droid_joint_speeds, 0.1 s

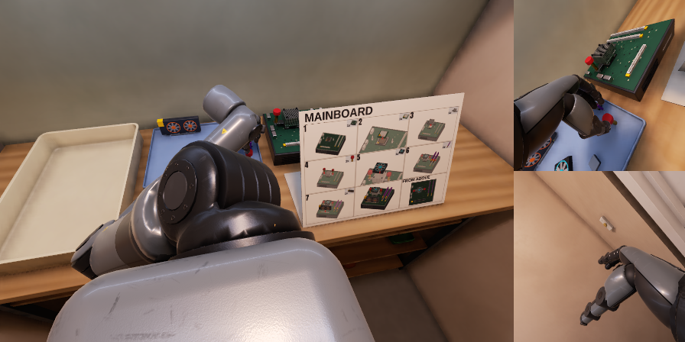R joints -3 30 35 138 -134 53 -93, 513 -296 405, 79 61 -4, 61 -79 8, 96, tips 17 -13 122, 29 106 123, 6 107 125, -18 107 121. L joints -48 13 51 137 33 -74 24, 150 610 86, 0 0 -100, -53 -85 0, 36, tips 17 -21 123, 26 -73 125, 6 -73 124, -13 -40 66. Torso joints 647. Head 79 49. Camera 65 76 579, 13 64 -75, 98 -19 0

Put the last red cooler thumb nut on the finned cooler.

[0.00, 0.00, 0.00, 0.00, 0.00, 0.00, 0.00, 0.00, 0.000, 0.000, 0.000, 0.000, 0.000, 0.000, 0.000, 0.000, 0.000, 0.000, 0.000, 0.000, 0.00, -0.03, -0.02, -0.02, -0.02, 0.04, -0.02, 0.62, 0.000, 0.000, 0.000, 0.000, 0.000, 0.000, 0.000, 0.000, 0.000, 0.000, 0.000, 0.000, -0.001, 0.00, 0.00]
